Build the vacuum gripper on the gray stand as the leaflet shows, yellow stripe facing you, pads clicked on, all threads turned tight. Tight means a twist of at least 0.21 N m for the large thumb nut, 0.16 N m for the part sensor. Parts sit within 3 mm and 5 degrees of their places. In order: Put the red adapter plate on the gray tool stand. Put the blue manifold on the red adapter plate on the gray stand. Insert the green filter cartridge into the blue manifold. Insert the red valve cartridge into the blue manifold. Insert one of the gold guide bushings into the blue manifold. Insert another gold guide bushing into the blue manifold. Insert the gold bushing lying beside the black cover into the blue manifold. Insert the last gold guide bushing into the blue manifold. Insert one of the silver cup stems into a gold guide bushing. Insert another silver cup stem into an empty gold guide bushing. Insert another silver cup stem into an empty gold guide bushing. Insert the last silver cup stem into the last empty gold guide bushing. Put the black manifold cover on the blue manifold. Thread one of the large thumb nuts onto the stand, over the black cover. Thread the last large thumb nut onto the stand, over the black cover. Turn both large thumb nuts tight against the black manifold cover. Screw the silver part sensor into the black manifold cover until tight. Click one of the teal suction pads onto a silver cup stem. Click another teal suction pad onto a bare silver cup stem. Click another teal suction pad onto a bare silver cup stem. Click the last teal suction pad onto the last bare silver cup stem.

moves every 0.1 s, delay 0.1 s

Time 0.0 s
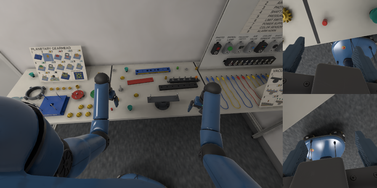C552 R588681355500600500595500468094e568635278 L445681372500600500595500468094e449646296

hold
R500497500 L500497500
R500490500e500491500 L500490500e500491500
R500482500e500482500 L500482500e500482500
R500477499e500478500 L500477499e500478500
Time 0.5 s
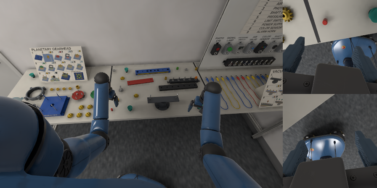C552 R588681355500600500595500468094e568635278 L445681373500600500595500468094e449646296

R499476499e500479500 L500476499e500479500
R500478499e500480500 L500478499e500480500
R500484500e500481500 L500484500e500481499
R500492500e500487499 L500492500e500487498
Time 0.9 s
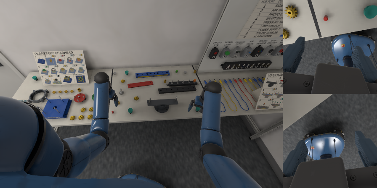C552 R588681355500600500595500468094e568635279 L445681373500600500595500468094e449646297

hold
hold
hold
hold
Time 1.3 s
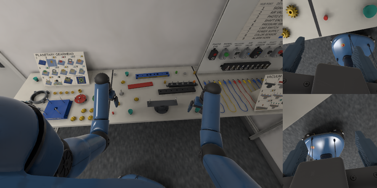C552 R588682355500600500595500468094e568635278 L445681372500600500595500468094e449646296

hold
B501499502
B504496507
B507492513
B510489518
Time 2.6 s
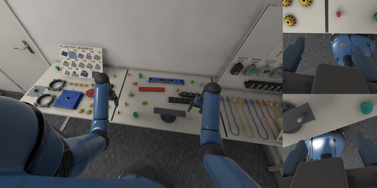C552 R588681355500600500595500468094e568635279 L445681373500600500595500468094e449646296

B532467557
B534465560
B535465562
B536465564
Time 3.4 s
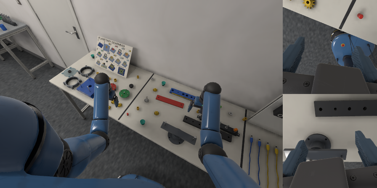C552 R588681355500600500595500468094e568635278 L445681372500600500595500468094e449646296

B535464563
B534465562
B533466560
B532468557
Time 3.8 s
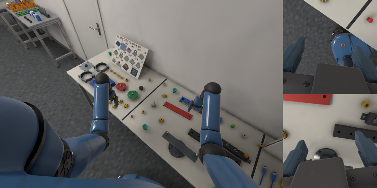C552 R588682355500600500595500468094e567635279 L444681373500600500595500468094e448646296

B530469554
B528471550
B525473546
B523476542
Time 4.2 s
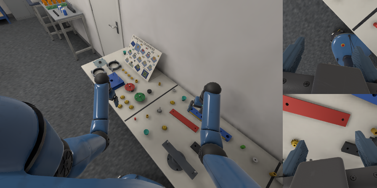C552 R588682355500600500595500468094e567635278 L444681372500600500595500468094e448646296

B521478538
B518481533
B515484528
B512487523
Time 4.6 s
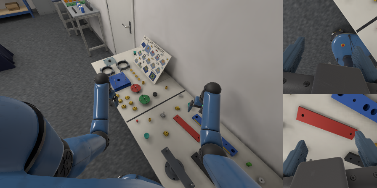C552 R588682355500600500595500468094e567635278 L444681372500600500595500468094e448646296

B509490517
B506493511
B503497506
hold
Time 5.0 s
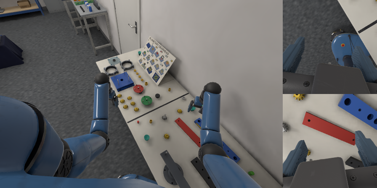C552 R588682355500600500595500468094e567635278 L444681372500600500595500468094e448646296

hold
hold
hold
hold
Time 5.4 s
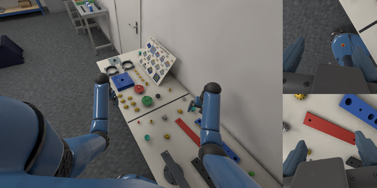C552 R588681355500600500595500468094e568635278 L445681373500600500595500468094e449646296

R501501500500499500500 L502500500500501500500
R500504497500496500500 L505501499501506500500
R498507494500492500482 L510503497502514500460
R498511492500488500500 L519506494501524500460
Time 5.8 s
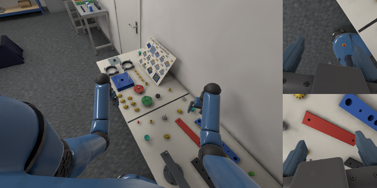C552 R588683353500600500597500474094e567636277 L447682372500600501591501458094e450647294

R498515491500484500500 L526509491499533500460
R498517491500483500500 L529512490498538501500
R498517491500483500500 L529514491499539500460
R498518491500483500500 L529514492500538500468
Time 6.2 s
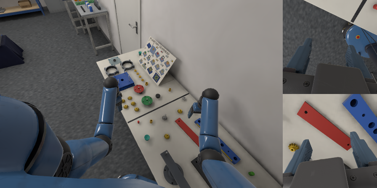C552 R587691350500600500600500500076e566639273 L459687368500600500554500416054e453648291

R498517492500482500500 L529514491500538500500
R498517491500482500500 L529514491500539499500
R498517491500483500500 L528514492500539499500
R498517491500483500500 L528515492500539500500
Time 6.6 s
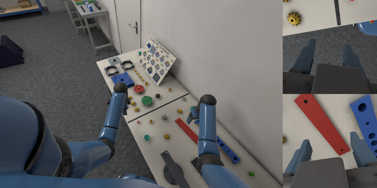C552 R586699346500600500596500527076e565641269 L472694365500600500497500400054e457649287

R498517491500483500500 L528516491500539500500
R498517491501483500500 L528516491500539499500
R498516491500485500500 L527516492500538499500
R498511493500488500500 L525517493500537500500
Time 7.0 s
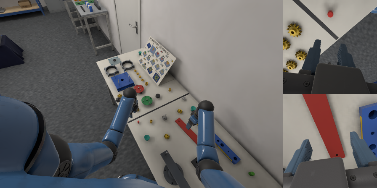C552 R585706342500600500586500550076e564644265 L485701361500600500441499419035e459649285

R498507495500492500500 L523517494501534500500
R499503497500496500500 L517514495501527499500
L510510496500518499500
L505505498500509500500
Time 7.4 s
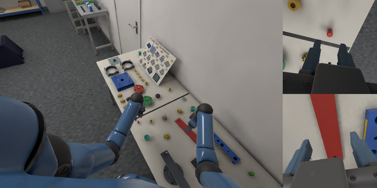C552 R585708340500600500582500557076e564644264 L492708358500600500413500451035e461649285

L501501500
hold
hold
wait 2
R500510500 L500513499
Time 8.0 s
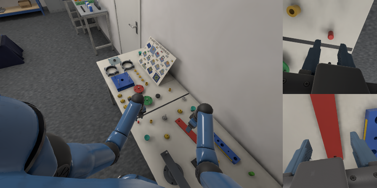C552 R585708340500600500582500557076e564644264 L493708358500600500412500453035e462649285

R500521500 L499526498
R499527500 L499527498
R499529500501500500500 L500521499500500499471
R500525499 L500514500
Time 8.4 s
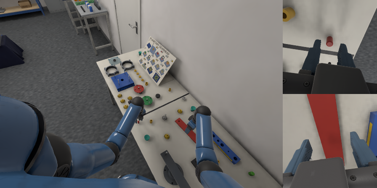C552 R585718340500600500582500557076e564643265 L493718358500600500412500452035e462649285

R500518499500500500461 L500507500500500500500
R500511499
R500505500
R500502500
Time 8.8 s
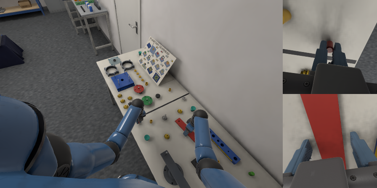C552 R585725340500600500582500557068e565643267 L493721358500600500412500452013e462649285

hold
hold
hold
hold
R500489500 L500488498
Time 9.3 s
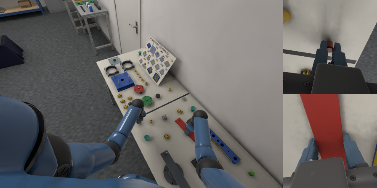C552 R585726340500600500582500557049e565643267 L493721358500600500412500452013e462649285

R499479499 L501476494500499499500
R496474493 L504467484501496498500
R491472485500501500500 L507463472502494498500
R486469475 L509463464502494498500
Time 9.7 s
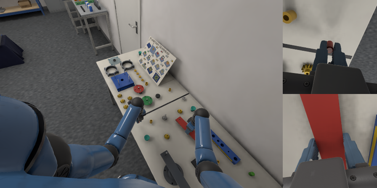C552 R583717338500600500582500557049e562646260 L494710352502600501414503449013e459651277

R482468467500502500500 L509464459502493497500
R479469464 L510466457502493497500
R478470463500502500500 L511469456501493497500
R478472463 L511471456501493497500
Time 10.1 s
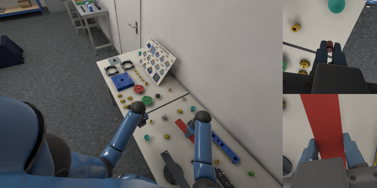C552 R575703324500600501584499555049e557652244 L498694335506600506420508441013e454654264

R478473462499502501500 L511472455501493497500
R477474461500502501500 L511474455501494496500
R477476461502502500500 L511477457500494496500
R477478461505502500500 L509483465500495497500
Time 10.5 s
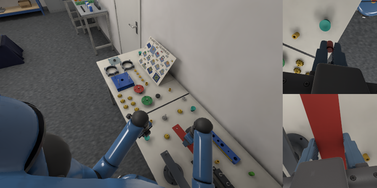C552 R565691307500600502585499552049e553654227 L503682315510599509427514433013e446653254

R476480461507502500500 L506490475500497499500
R475484459505502501500 L503496487500498499500
R475489458502502501500
R476501460497502501500
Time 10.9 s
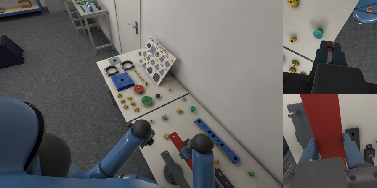C552 R555683289500599510587495549049e553652206 L505678307512599510431516430013e443653253

R479513464493501501500
R487518476493501501500
R494518488494501500500
R497511496
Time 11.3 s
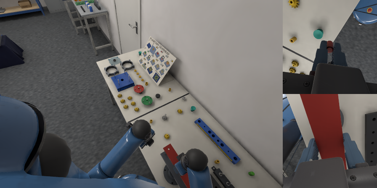C552 R547688276500600502588499548049e556649198 L505678307512599510431516430013e443653253

R499505499
hold
R500501499
L500499499
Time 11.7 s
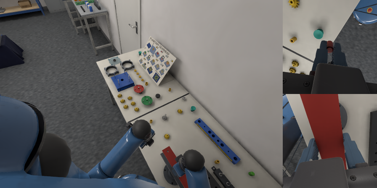C552 R547691275500600500588500547049e556649197 L505678307512599510431516430013e443653253

hold
hold
hold
hold
R499501500
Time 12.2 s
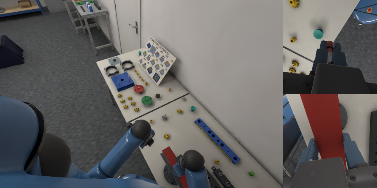C552 R547691275500600500588500547049e556649197 L505678307512599510431516430013e443653253

R499503500
R499504500
R499504500
R500504500 L500500500
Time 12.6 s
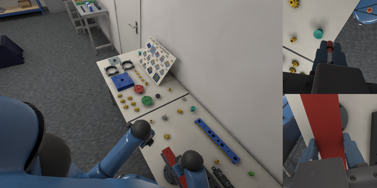C552 R546693275500600500588500547049e557649197 L505678307512599510431516430013e443653253

R500504500499501500500
R500505500
R500505500500500500500
R500504500
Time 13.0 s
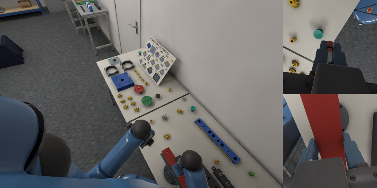C552 R546696275500600500588500547049e557649197 L505678307512599510431516430013e443653253

R500504500
R500505500
R500506499
R500506499
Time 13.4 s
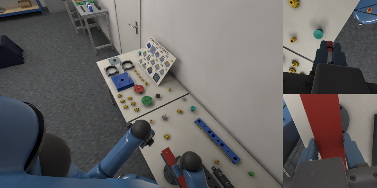C552 R546698275499600501588500547050e557649196 L506678307512599510431516430013e443653253

R500506500
R500505501
R500504500
R500504500
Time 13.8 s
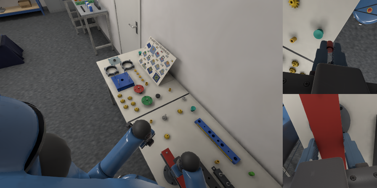C552 R546700275500600499588500547049e557649196 L505678307512599510431516430013e443653253

R500504500
R500504500
R500505500
R500505500
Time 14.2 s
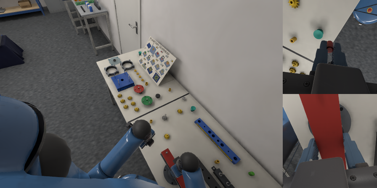C552 R546703275500600500588500547049e557649196 L506678307512599510431516430013e443653253

R500504500
R500504500
R500505500
R500505500
